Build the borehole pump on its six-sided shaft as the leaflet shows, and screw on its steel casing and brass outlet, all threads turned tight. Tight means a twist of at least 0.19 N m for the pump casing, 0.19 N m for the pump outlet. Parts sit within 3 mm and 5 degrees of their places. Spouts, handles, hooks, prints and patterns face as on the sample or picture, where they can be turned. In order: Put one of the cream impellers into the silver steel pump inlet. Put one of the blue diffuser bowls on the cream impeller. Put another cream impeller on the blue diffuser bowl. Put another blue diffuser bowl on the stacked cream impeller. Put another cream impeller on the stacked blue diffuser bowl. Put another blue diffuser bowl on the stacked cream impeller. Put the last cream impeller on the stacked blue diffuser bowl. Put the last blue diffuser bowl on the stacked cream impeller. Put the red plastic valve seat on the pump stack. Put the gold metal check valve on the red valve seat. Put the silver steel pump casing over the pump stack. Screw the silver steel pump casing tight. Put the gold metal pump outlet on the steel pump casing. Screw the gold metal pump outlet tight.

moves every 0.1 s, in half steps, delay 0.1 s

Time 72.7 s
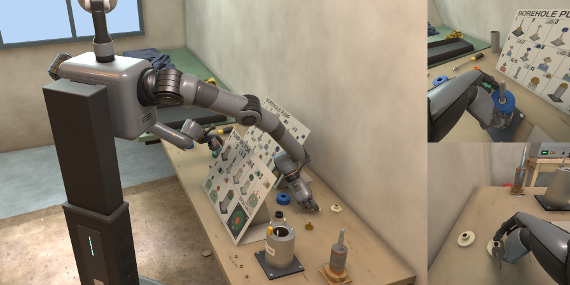C528 R602758601555583510501511401002t516534623i525560624m506545564r486542557e532648591 L509741679554583485486492401034t517489623i526421625m506456563r486458556e393673664

R488432520 L498502501t500501500i500499500
R478422536 L490488503t500502500i500498499
R465420549t504509497 L479472507t500503500i500497500
R462418557500498500500 L464460516500498500500t500508500i501491500m500501505r500501504
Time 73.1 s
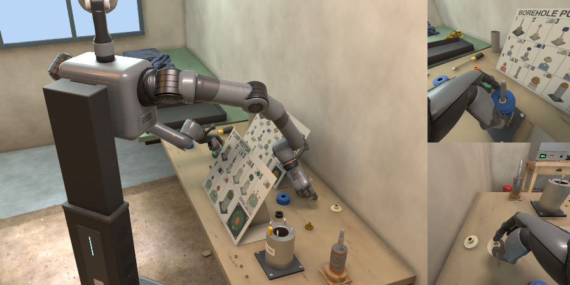C528 R599745606555583510501512401002t516534623i525560624m506545564r486543556e537634589 L508741679554583485486492401037t516491623i527419625m506456563r486458556e392673665

R463418559 L450460531500494500500t500511500i501487500m500500506r500501505
R462420557 L441484551499488498500m500499507r500501505e446492529
R462422557 L435512566500484500500m500500506r500501506e450496521
R463424559500498500500 L433524576500482500500i500499500m500501505r500501505e452502511
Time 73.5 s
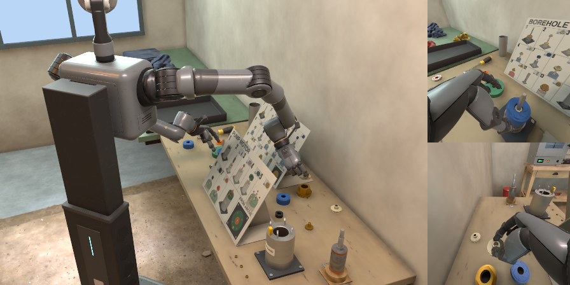C528 R590726618554583511503512401003t517533623i525560624m506545564r486543556e538620588 L498734686555583488491491401054t516501623i528406625m506456569r487459561e381672671

R460426561 L433528579502482499500e454502507
R453428559 L433528579502480499500r500500502e460502505
R445434559 L431528577502480499500e463502502
R439442561500498500500 L433526576502480499500e466500502
